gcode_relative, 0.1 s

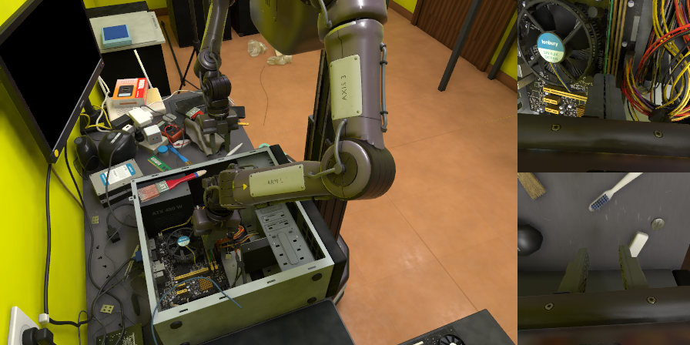R 236 -103 96, 8 19 -98, -100 2 -8, 34. L 361 212 66, 27 -3 -96, -96 1 -27, 0. Base. Camera 425 773 901, -24 -65 -72, -94 35 0

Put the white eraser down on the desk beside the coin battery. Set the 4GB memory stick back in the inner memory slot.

T1 G91 G1 X17.2 Y-10.8 Z4.6 A-3.3 B-0.5 C6.4 S33.6
